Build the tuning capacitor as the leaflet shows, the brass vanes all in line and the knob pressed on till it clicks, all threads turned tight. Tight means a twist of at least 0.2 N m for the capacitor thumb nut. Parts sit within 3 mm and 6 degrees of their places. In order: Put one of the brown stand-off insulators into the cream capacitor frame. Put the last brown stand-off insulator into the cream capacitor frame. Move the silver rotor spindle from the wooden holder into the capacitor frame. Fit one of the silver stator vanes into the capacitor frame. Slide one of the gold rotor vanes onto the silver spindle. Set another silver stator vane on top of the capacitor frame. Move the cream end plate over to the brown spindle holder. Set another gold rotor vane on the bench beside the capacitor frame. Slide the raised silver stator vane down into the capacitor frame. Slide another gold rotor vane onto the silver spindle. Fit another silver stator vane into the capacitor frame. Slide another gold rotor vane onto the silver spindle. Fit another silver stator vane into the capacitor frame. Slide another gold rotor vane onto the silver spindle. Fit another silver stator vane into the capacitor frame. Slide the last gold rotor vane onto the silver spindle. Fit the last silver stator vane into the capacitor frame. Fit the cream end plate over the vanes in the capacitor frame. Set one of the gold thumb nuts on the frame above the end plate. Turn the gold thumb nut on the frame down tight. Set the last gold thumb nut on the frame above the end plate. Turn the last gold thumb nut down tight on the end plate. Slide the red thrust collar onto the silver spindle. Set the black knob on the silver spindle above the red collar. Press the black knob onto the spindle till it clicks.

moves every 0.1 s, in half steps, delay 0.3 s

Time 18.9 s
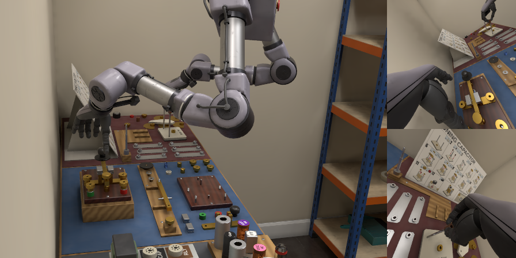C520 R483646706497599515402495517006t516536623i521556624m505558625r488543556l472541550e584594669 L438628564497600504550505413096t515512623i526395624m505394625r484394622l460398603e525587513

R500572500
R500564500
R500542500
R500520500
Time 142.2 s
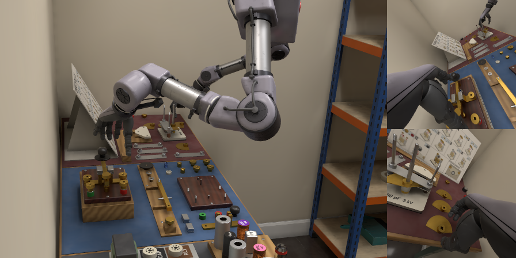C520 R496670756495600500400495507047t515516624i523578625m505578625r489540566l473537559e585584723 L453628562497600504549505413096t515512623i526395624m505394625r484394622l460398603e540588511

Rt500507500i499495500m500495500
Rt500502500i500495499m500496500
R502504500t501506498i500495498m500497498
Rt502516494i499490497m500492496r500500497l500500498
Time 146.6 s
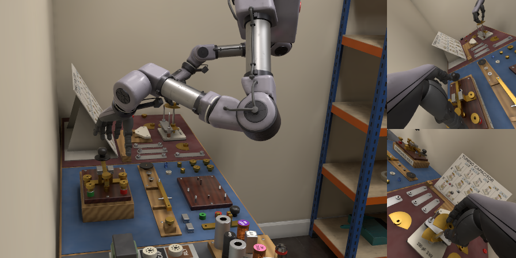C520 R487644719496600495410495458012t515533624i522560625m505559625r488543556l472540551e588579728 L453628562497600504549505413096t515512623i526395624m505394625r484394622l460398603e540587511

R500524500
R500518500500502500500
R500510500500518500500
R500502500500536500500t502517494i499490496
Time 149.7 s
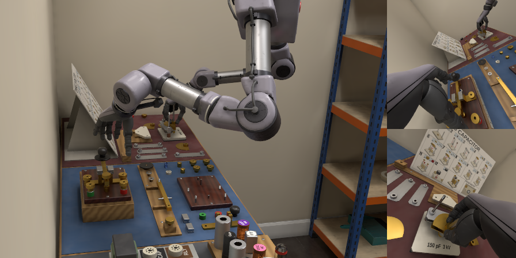C520 R486664719494600497400495505015t515531624i522561625m505560625r488543556l472540551e588596699 L453628562497600504549505413096t515512623i526395624m505394625r484394622l460398603e540588511

Rt500493500i501507500m500507500r500499503l500499502
Rt500494500r500499505l501498505
Rt500497500r500499505l501497506
R500498500r500499506l500499505
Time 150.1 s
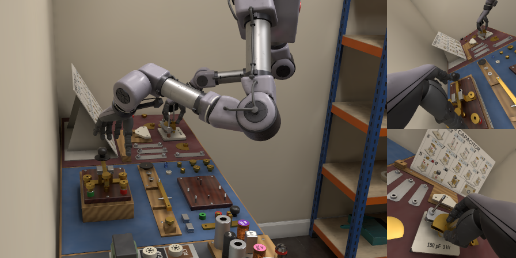C520 R486664719494600497400495505019t515529624i522563625m505563625r488543556l472540551e588596699 L453628562497600504549505413096t515512623i526395624m505394625r484394622l460398603e540587511

R500476500t500497500i500504500m500504500r500499505l500500504
R500446500t500494500i501507500m500507500r500499504
R500418502t500493500i501507500m500507500
R500400500l500500501
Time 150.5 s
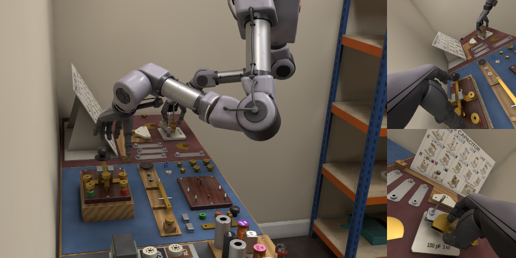C520 R486663719494600497400495505029t515524624i522569625m505568625r489541563l473537557e588596699 L453628562497600504549505413096t515512623i526395624m505394625r484394622l460398603e540587511

R490408499500516500500
R478424500500536500500r500500501
R472462498500546500500
R470494498502546500500
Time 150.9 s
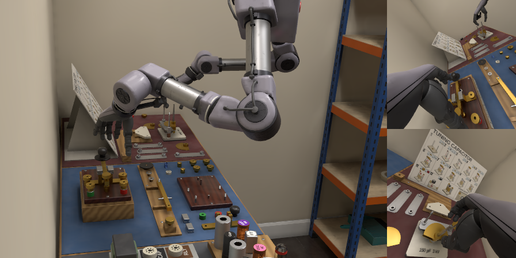C520 R486644719494600498400494507043t515518624i523576625m505576625r489540565l473538559e593590707 L453628562497600505549505413096t515512623i526395624m505394625r484394622l460398603e540587511

R480506500502532498500
R492506499
hold
hold
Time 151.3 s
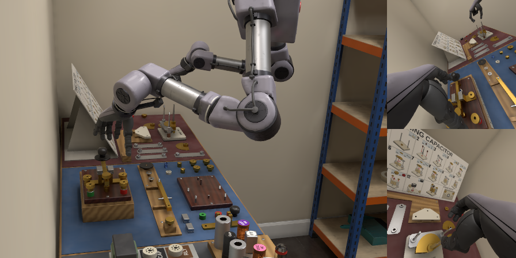C520 R481637720494600500407494535044t514517624i523576625m505576625r489540566l473538559e587597696 L453628562497600504549505413096t515512623i526395624m505394625r484394622l460398603e540588511

hold
hold
R500500500 B497501502
B489507511
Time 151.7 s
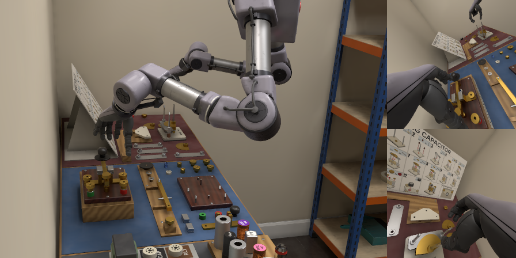C520 R480638720495600501408495540044t515517624i523576625m505576625r489540566l473538559e584599693 L453628562497600504549505413096t515512623i526395624m505394625r484394622l460398603e540587511

B476515525
B463522537
B456525544
B454526546
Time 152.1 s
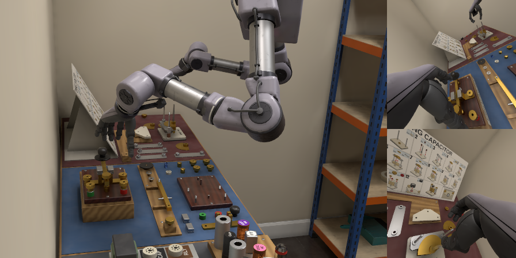C520 R480638716495600501407495537044t515517624i523576625m505576625r489540566l473538559e585599692 L456628558497600505551505414096t515512623i526395624m505394625r484394622l460398603e543588509

B458524542
B466520534
B480512520
hold
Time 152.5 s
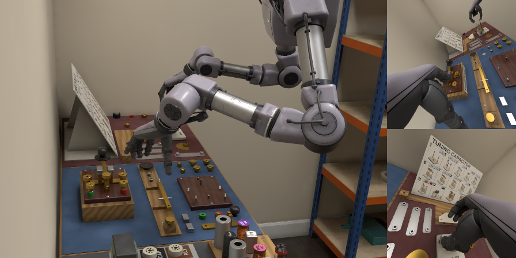C520 R485638690495600500403495525044t515517624i523576625m505576625r489540566l473538559e591599682 L483628531497600504562505422096t515512623i526395624m505394625r484394622l460398603e573587495

hold
hold
hold
hold
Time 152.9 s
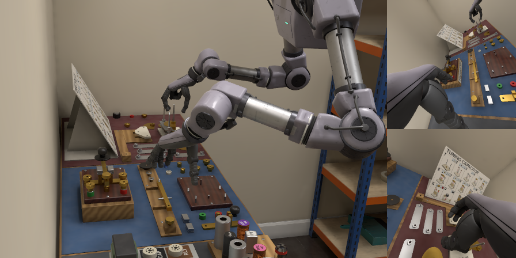C520 R489638681495600500402495520044t515517624i523576625m505576625r489540566l473538559e596599676 L495628521496600504566505425096t515512623i526395624m505394625r484394622l460398603e591587489

hold
R494522500500508500500
R488548499500518500500
R484566495502524500500
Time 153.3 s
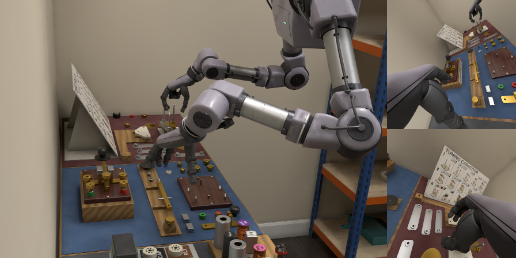C520 R488638681495600500402495520044t515517624i523576625m505576625r489540566l473538559e596599677 L494628522497600504566505425096t515512623i526395624m505394625r484394622l460398603e590587489

R482576496502526500500
R482582496502528500500
R482578496502528500500
R486566495502524500500
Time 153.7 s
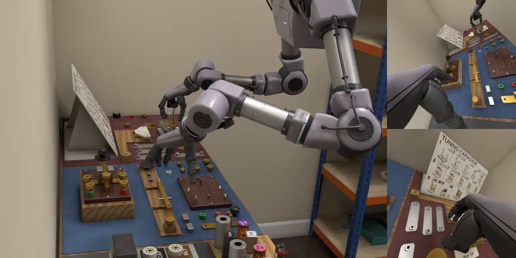C520 R485649681495600501406495534044t515517624i523576625m505576625r489540566l473538559e593602668 L494628522497600504566505425096t515512623i526395624m505394625r484394622l460398603e590588489

R490550497502518500500
R494528499500510500500
hold
hold
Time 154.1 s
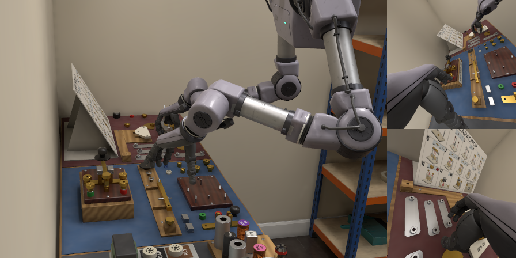C520 R482665680496600502414495551044t515517624i523576625m505576625r489540566l473538559e585605658 L494628522497600504566505425096t515512623i526395624m505394625r484394622l460398603e590588489

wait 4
R500502502
R500502504
hold
hold
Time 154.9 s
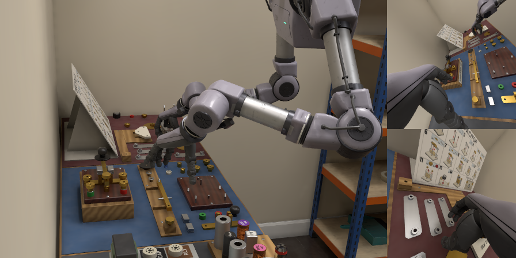C520 R481667680496600502415495553044t515517624i523576625m505576625r489540566l473538559e584605656 L494628522497600504566505425096t515512623i526395624m505394625r484394622l460398603e590587489

hold
R495520488t500503500i500497500m500497500
R490540479t500507500i499493500m500494500
R493546483t500510500i499490500m500491500
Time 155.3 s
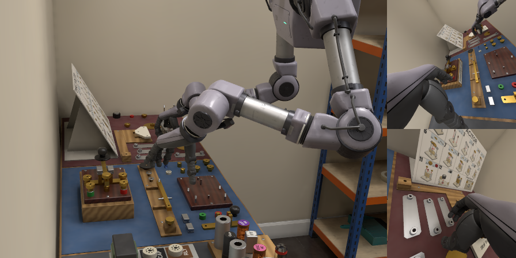C520 R481667681496600502415495553044t515517624i523576625m505576625r489540566l473538559e583605657 L494628522497600504566505425096t515512623i526395624m505394625r484394622l460398603e590587489

R497542492t500511500i499489500m500489500
R500524500t500510500i499489500m500489500
Rt500509500m500490500
Rt501508500i499495500m500496500
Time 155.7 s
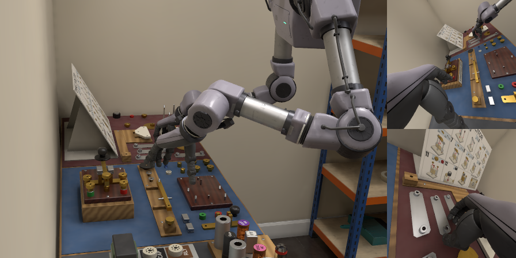C520 R480676677496600502415495553029t515525624i522568625m505569625r489540566l473538559e580605654 L494628521497600504566505425096t515512623i526395624m505394625r484394622l460398603e590588489

R504504498t501499500i500499500m500501500
Rt502508497i500495498m500497498r500500498l500500499
Rt503518493i499490496m500492496r500500497l500500497
Rt503525489i499486494m500488494
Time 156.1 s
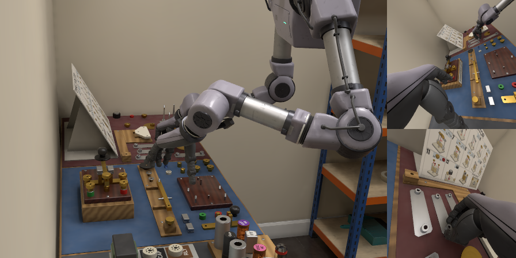C520 R480677677496600502415495553012t514532625i522561626m505558625r489540566l473538559e580605654 L494628522497600504566505425096t515512623i526395624m505394625r484394622l460398603e590587489

Rt503523490i499488495m500492496r500500497
Rt503524490i499486495m500492496r500500497l500500498
Rl500500498
R500498502r500500497l500500498
R498478504500498500500l500500498
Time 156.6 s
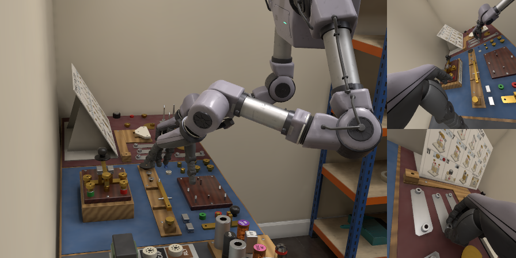C520 R480677677496600502415495553007t515535623i521558624m505556623r489540563l473538557e580605654 L494628522497600504566505425096t515512623i526395624m505394625r484394622l460398603e590588489

R495452508502494500500
R486432523502480500500t504524490m500492497r500501497l500501498
R475424540500464500500
R466430555500452500500
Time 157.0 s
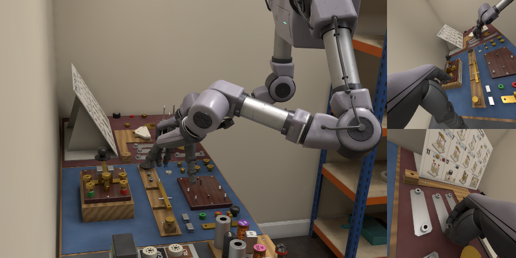C520 R480677677496600502415495553007t514535623i521558625m505555623r489540560l473538555e580605654 L494628522497600504566505425096t515512623i526395624m505394625r484394622l460398603e590588489

R463440561500444500500r500501499l500501499
R463444563500440500500
R465450565498442500500
R473456564498442500500t503522491m500494497r500501499l500501499
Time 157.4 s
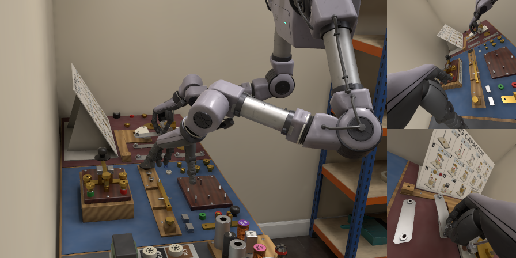C520 R475661685495600502405495530006t515535623i521558625m505554623r488541557l473539553e581604668 L494628522497600504566505425096t515512623i526395624m505394625r484394622l460398603e590587489

R481458566500442500500
R494466569500442498500
R504474570498442498500
R516480571498442500500
